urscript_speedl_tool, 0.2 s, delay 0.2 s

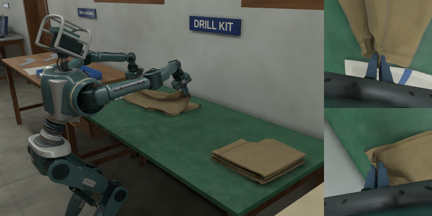R 127 615 1873, 35 90 26, -81 43 -40, 4. L -201 645 2146, 9 99 7, -83 11 -55, 6. Base. Camera 1519, -1 35 94, 100 4 0

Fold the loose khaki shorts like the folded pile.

speedl(in_tool([-0.007, 0.007, 0.082, 0.07, 0.01, 0.03]), a=5) # right
rq_move(251) # right
speedl(in_tool([-0.002, -0.016, 0.041, 0.00, 0.00, 0.00]), a=5) # left
rq_move(238) # left
set_base([0.000, 0.000, 0.00])
